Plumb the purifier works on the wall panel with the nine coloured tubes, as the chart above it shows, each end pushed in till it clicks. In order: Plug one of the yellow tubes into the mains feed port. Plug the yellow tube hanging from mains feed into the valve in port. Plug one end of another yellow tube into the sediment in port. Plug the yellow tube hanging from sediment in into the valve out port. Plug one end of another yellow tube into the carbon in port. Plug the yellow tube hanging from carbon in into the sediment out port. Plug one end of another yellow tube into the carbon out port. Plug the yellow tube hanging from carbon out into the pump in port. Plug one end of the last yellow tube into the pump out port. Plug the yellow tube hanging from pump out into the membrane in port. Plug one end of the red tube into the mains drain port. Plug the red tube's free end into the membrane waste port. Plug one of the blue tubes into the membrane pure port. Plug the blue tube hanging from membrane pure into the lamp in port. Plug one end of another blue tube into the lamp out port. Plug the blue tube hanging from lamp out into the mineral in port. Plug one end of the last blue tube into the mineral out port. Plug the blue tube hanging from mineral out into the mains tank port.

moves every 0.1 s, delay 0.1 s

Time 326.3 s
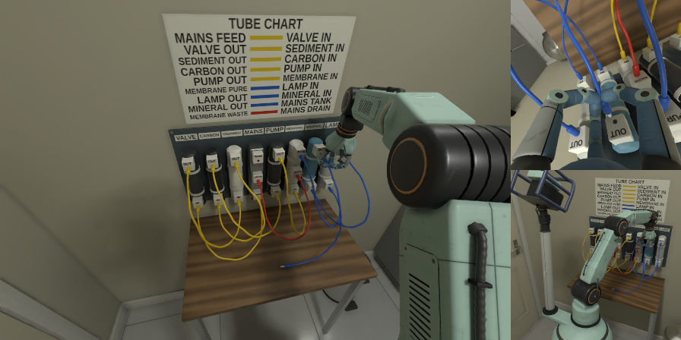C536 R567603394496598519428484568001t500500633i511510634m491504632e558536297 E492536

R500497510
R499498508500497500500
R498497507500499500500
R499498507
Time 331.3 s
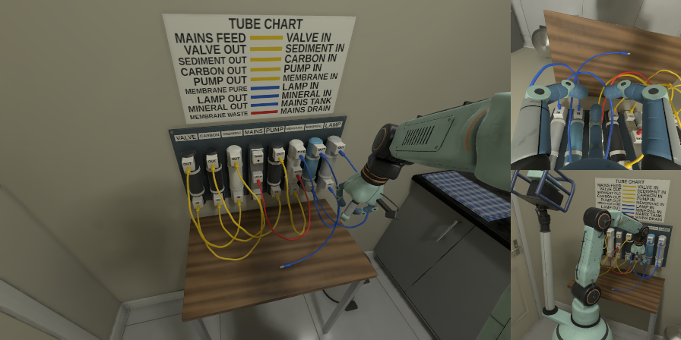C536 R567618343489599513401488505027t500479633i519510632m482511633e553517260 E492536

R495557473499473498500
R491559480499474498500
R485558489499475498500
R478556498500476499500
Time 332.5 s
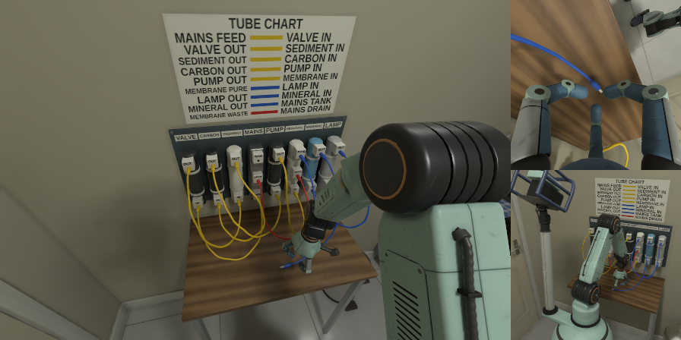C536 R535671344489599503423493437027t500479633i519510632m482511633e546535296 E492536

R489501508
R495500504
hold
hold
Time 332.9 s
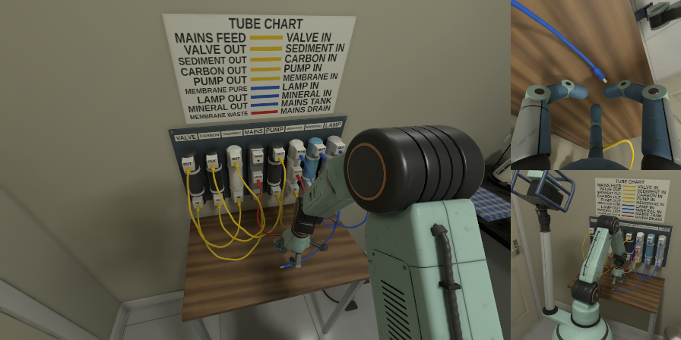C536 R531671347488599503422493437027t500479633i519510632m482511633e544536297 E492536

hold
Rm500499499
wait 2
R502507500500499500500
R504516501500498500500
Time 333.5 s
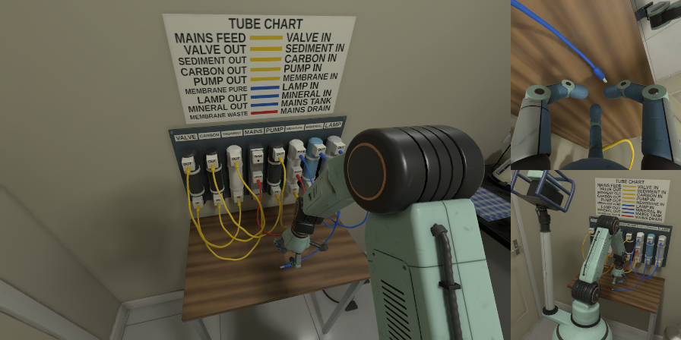C536 R531672347488599503423493437026t500479633i519510632m482510632e544537298 E492536

R506525502499498500500
R507530502500497499500m500500501
R505528501m500501501
R503522501500499500500
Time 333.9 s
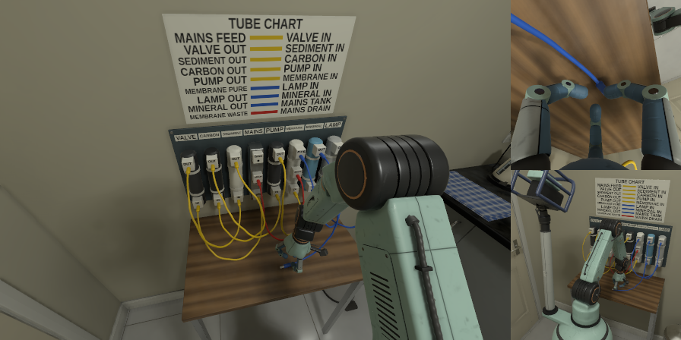C536 R533684348489599502425493434026t500479633i519510632m482510633e545544305 E492536

R502515500
R501510500
R500505500
hold
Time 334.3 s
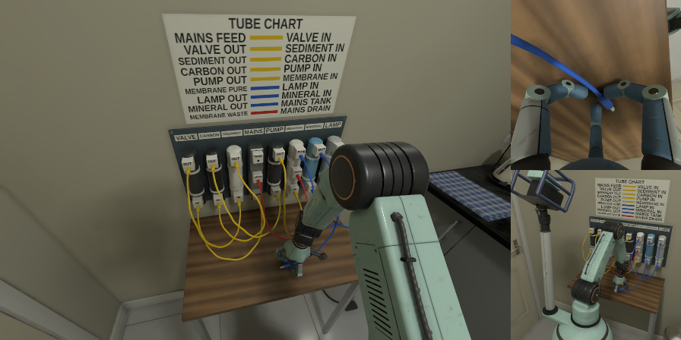C536 R534689348489599502425493434026t500479633i519510632m482511633e545548308 E492536

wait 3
R499499499t500505500i496498500m504497500
R499498499
Ri496498500m505497500
Rt500504500i496498500m505497500
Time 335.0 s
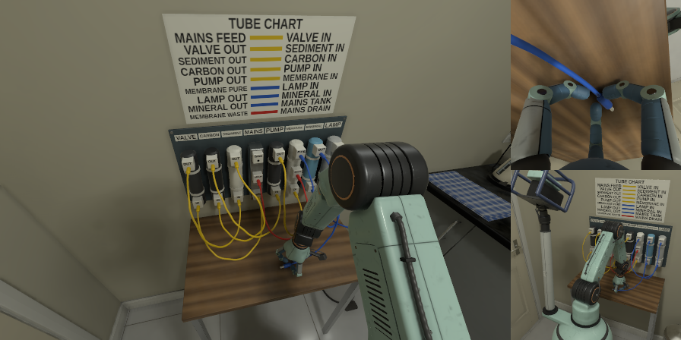C536 R534688348489599502425493434019t500483633i516509632m485509633e545547308 E492536

Rt500504500i496498500m505497500
Rt500504500i500501500m501500499
Rt500504500i500500499m500501499
Rt500504500
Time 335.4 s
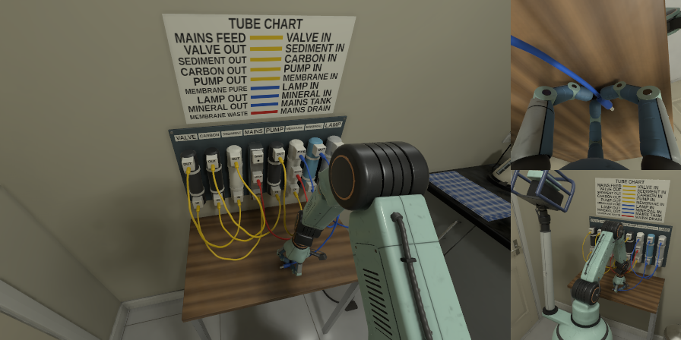C536 R534688348489599502425493434013t500487633i514509633m488506633e545547308 E492536

Rt500504500
Rt500505500
R499501500t500505500
Rt500505500
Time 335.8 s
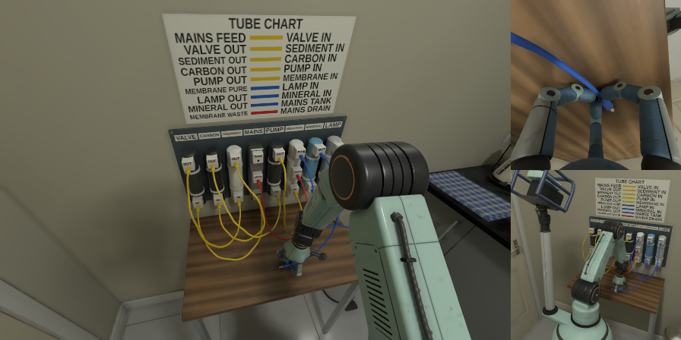C536 R534688348489599502425493434010t500492633i514509632m487507633e545547308 E492536

R500500500t500505500
hold
Rt500511490i485490489m516491488
Rt500521479i473483473m527484472
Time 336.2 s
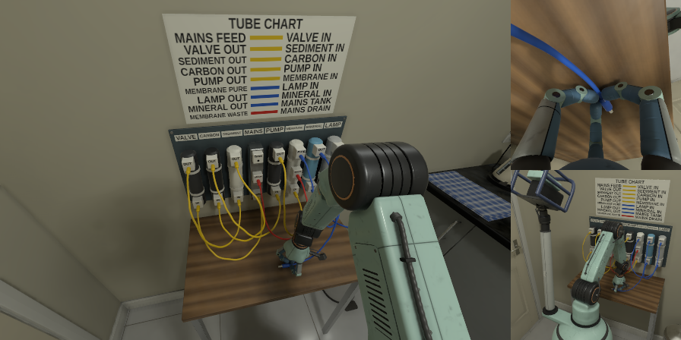C536 R533688348489599502425493434007t500497634i514510633m488507632e545547308 E492536

Rt500523475i470481466m529484467
Rt500520480i474483473m525486474
Rt500516486i478484480m521488480
Rt500513489i482486485m517490485
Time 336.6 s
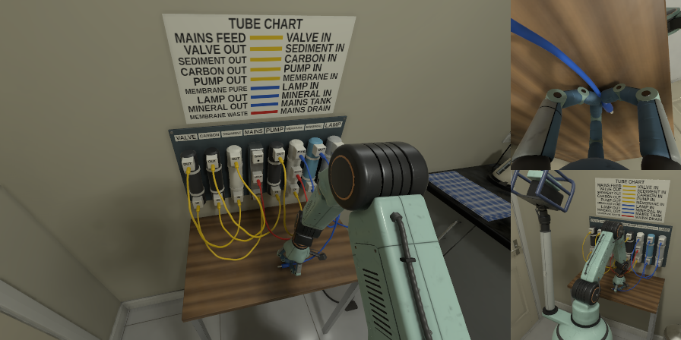C536 R533688348489599502425493434000t500499631i511509631m492505631e545547308 E492536

Rt500513490i483487486m516491486
hold
hold
Ri482487485
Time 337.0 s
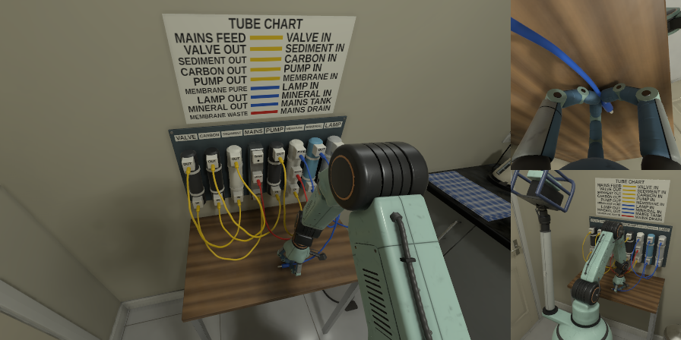C536 R533688348489599502425493434001t500499632i511509632m492504631e545547308 E492536

hold
hold
hold
hold
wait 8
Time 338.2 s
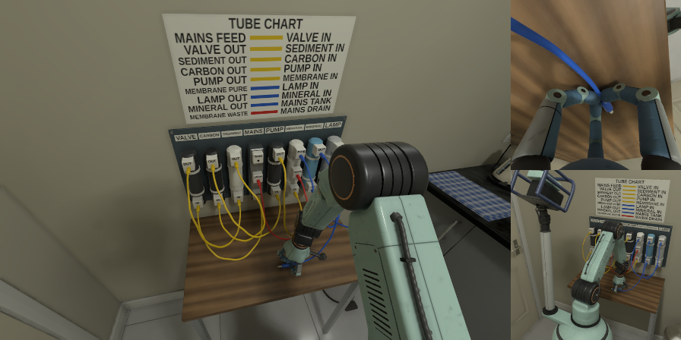C536 R533688348489599502425493434001t500498632i511509632m492504631e545547308 E492536

hold
hold
Rm517491485
hold
hold
hold
hold
hold
Rt500514488
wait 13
R500497499
R501493497
R502488492
R503483488500501500500
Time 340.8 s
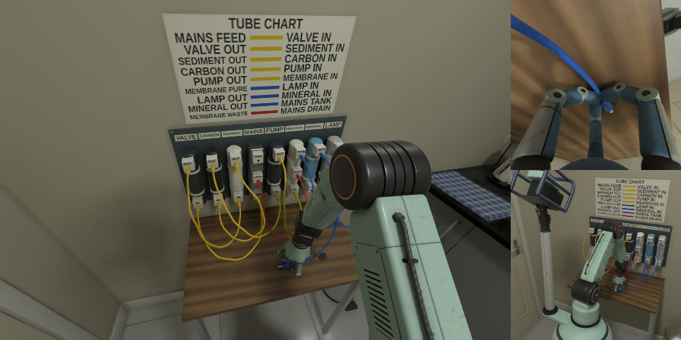C536 R534686346489599502425493434001t500498632i511509632m492504631e545545306 E492536

R504478482500502500500
R506474477500503500500
R506470473500505501500
R505466473500507501500t500515487i480486483m518490483
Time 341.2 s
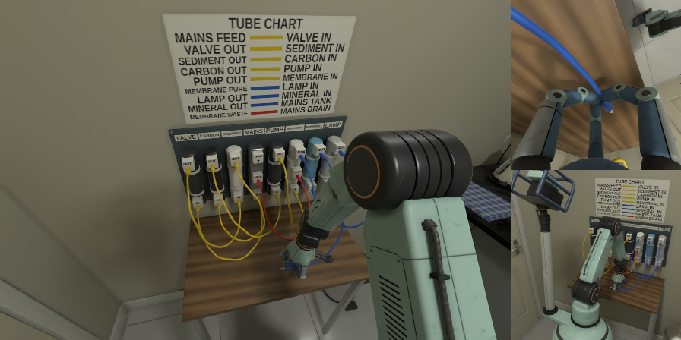C536 R536676338489599503423493437001t500498632i511509632m492504631e547534294 E492536

R502459477500510501500t500518483i477484478m522488478
R499454481500513502500t500520481i474483474m524487474
R496450486500515502500t500522477i472481469m527485469
R493447490500517502500t500524474i470480464m529484464
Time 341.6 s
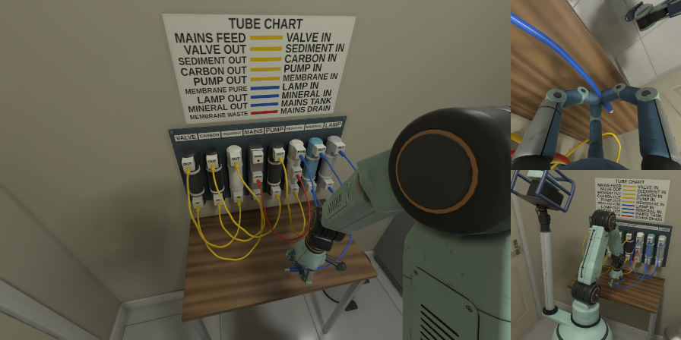C536 R536657329487599506414492450000t500499632i511509632m492505631e548521273 E492536

R490446493501518502500t500526471i469479460m530483459
R488447496501518503500
R487448501500519503500i469479460m530482459
R487448505500520503500
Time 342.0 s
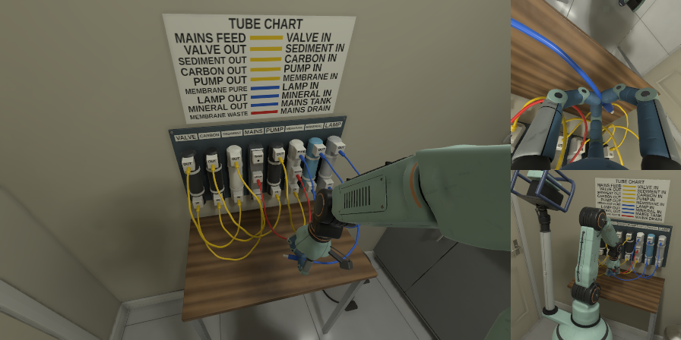C536 R532634326486598512404489475000t500500631i511510631m493505631e550515252 E492536

R485449510501521503500
R483450514501522503500
R481454520501524504500
R480459526501525504500
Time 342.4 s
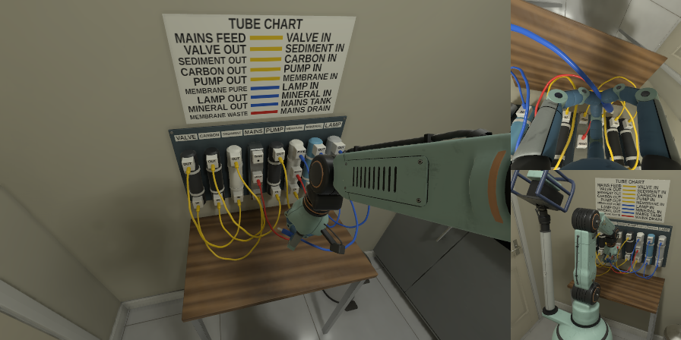C536 R525612331487597518401485507000t500500631i511510631m493505631e551514243 E492536

R479465533502526504500
R479472538502526504500t500523475i470479465m528483464
R480481543501525503500t500525472i469478460m530482459
R482490547502523503500
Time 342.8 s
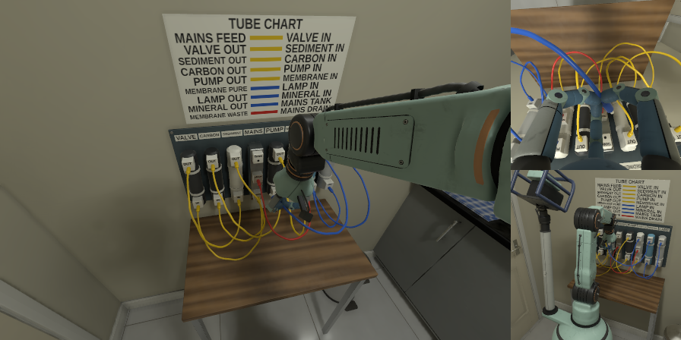C536 R516597346490596525412480543000t500500631i511510631m493505631e548515253 E492536

R485500548502518503500
R487506548502514503500
R490510545501510502500
R492511539501507501500
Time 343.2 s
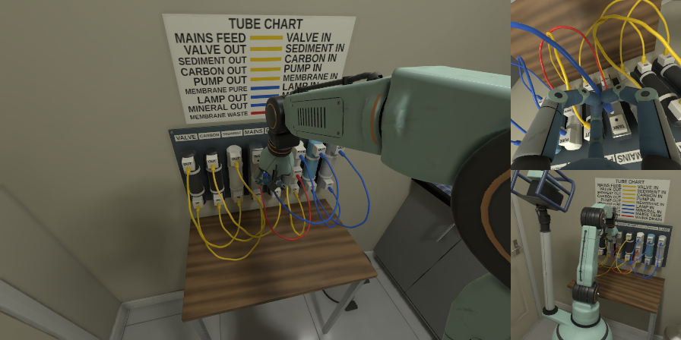C536 R510598367493596528427476564000t500500631i511510631m493505631e542521271 E492536

R494510531
R495507523
R497504515t500524473i469479462m529482461
R498502509t500522477i472480468m527484467
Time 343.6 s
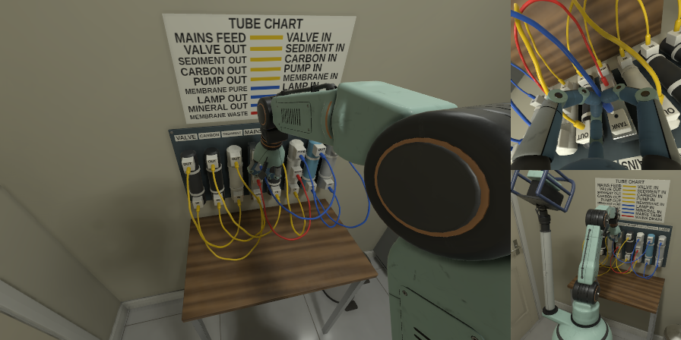C536 R507601379494596528430476567000t500500631i511509631m493505631e539526281 E492536

R499501504t500519481i475482474m524485473
Rt500517485i478484480m521487479
Rt500514489i482486485m517490485
Rt500514489
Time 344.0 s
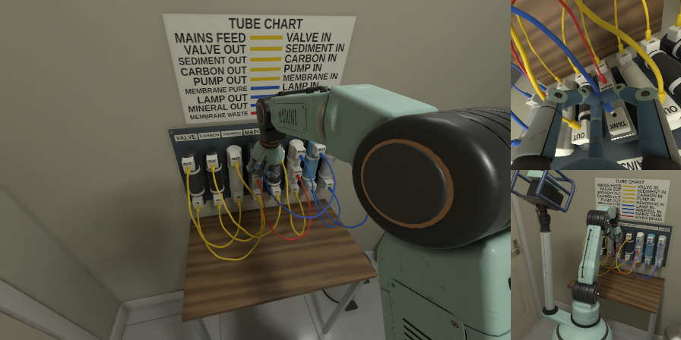C536 R507602381494596529430475567000t500499632i511509632m492505632e539526282 E492536

Rt500514488
Rt500515487
Rm518490483
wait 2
R499499506499500500500
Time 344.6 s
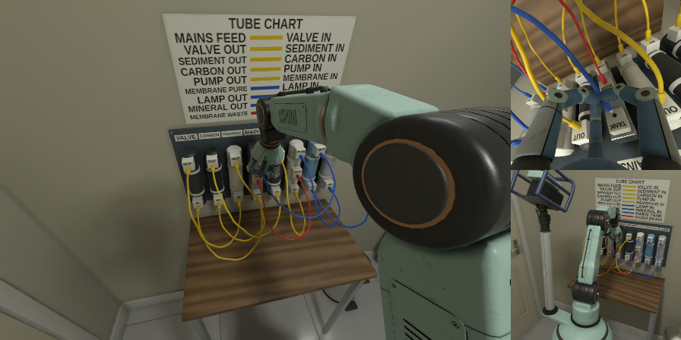C536 R507602381494596529430475567000t500499633i511509633m492504632e539526281 E492536

R498498511
R498499511
R499499509
R499500507
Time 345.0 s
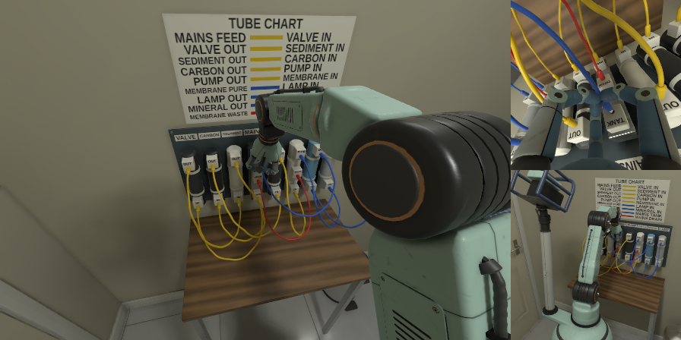C536 R506601385494596528429476567000t500499633i511509633m492504632e538529286 E492536

R498500507
R498500508
R498499511t500516485i479486481m519489481
R498500514500500500500t500519482i476484476m523487476
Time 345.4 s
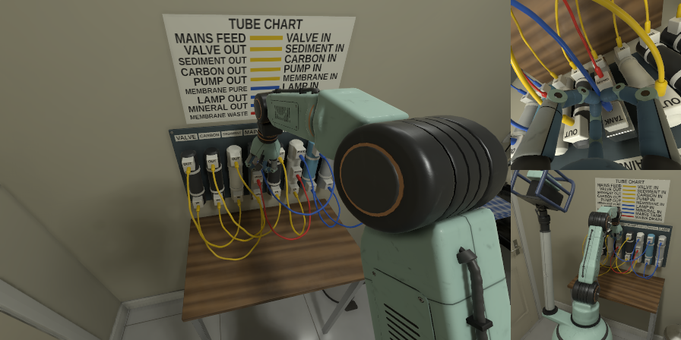C536 R505601388494596528429476567000t500498633i511508633m492504632e537531289 E492536

R498501516t500522479i473483472m525486472
R497500519t500525476i471482467m527486467
R497501519t500527472i469481462m529484462
R497501519t500529469i468481457m531484457
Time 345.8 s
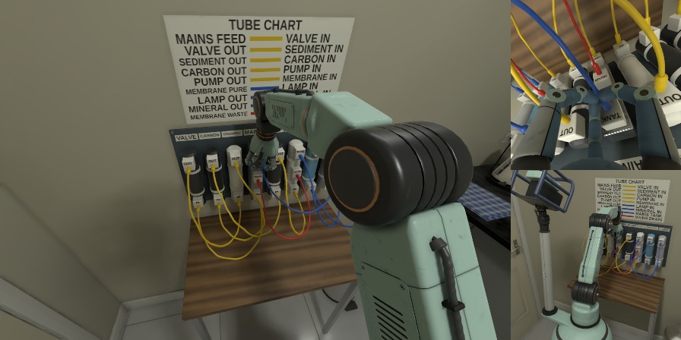C536 R504601392494596527429477566000t500496633i511506632m492502632e535534294 E492536

R498501517
R500501509i467483458
R502501501
R503501497
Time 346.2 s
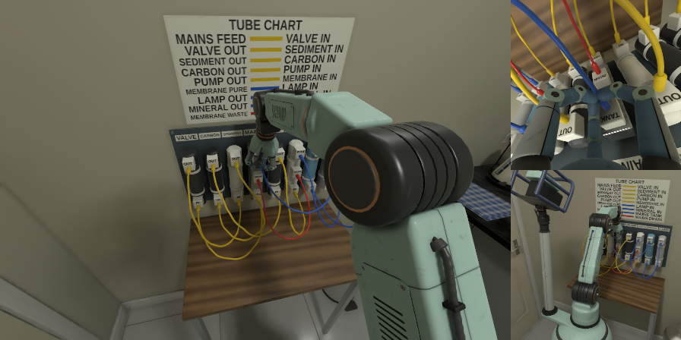C536 R505601390494596528429476566000t500496632i511505632m493501632e536532291 E492536

R503500496
R502500496
hold
hold
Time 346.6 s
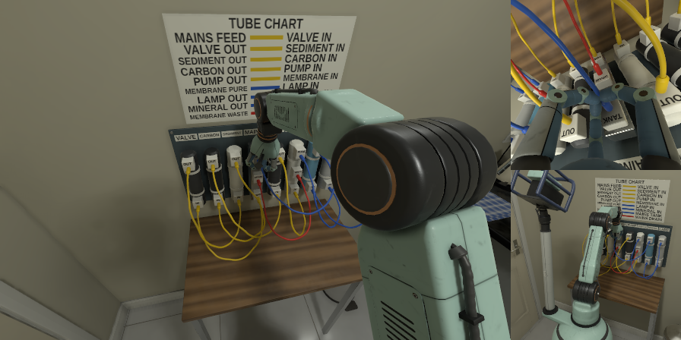C536 R505601389494596528429476567000t500499632i511508632m493504632e537531289 E492536

hold
R500500499500500500500
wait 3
Rt500525472i469480461m530483460
R501499498t500513485i478486477m520489477
Rt500491498i496496495m501500495
Rt500480502i507503500m490507500
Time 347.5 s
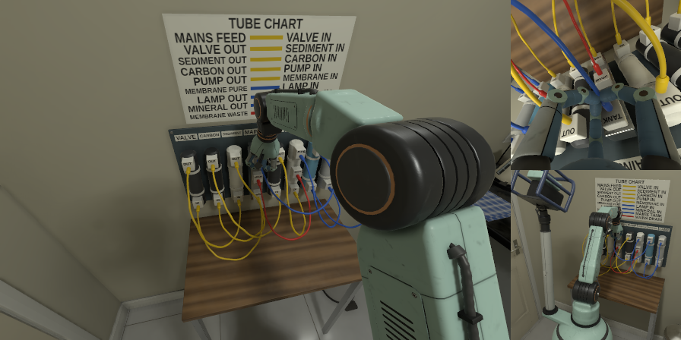C536 R505601389494596528429476567000t500498632i511507632m492503632e537531289 E492536

R501500497t500479502i507504501m490507501
Rt500482501i508504501m491507503
Rt500495499i504502501
Rt500502499i501500500
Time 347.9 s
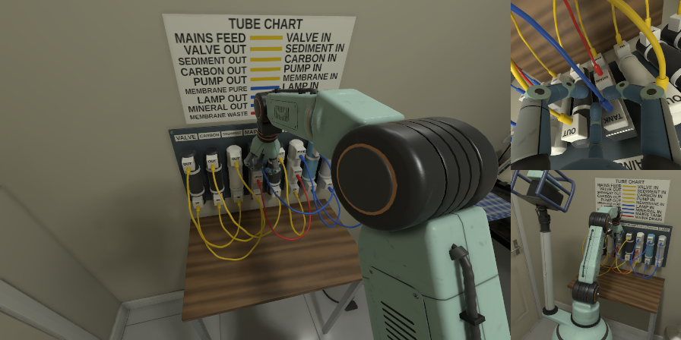C536 R505601389494596528429476567028t500475633i519511632m483510632e536531289 E492536

hold
Ri499499500
R500499499
R500498497
